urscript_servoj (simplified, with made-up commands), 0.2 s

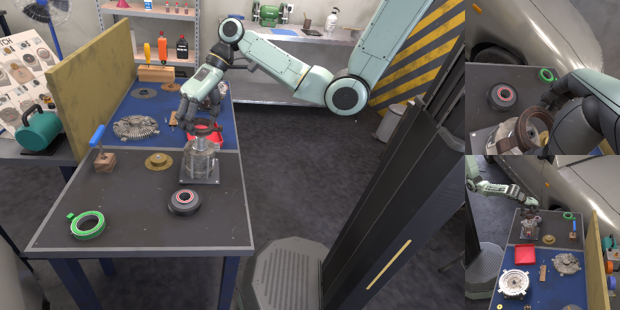R joints 13 3 106 35 -95 -65, 510 29 191, 0 0 -100, 50 87 0, 67, tips 20 12 149, 31 98 150, 8 98 150, -13 51 68. Torso joints 837. Base. Camera 291 645 582, 14 -78 -61, -96 -25 9
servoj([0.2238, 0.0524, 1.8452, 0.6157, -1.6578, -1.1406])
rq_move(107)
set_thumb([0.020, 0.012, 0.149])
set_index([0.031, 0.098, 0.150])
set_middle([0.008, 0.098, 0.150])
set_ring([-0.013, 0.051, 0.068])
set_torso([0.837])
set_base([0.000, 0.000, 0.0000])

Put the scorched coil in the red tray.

servoj([0.2239, 0.0542, 1.8534, 0.6165, -1.6685, -1.1332])
rq_move(139)
set_thumb([0.023, 0.052, 0.141])
set_index([0.029, 0.075, 0.147])
set_middle([0.008, 0.078, 0.145])
set_ring([-0.013, 0.052, 0.067])
set_base([0.000, 0.000, -0.0002])
